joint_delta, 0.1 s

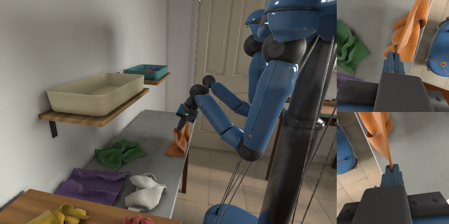R joints 6 -16 142 13 -103 -84, 381 -201 155, 39 17 -90, 92 -15 37, 4. L joints -36 0 126 -2 -102 -57, 414 -19 155, 36 -21 -91, -93 0 -37, 3. Torso joints 697. Base. Camera 280 887 577, 20 -92 -35, -97 -22 2

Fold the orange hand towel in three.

R508501502501496487502 L494498502494502504497 B500500500
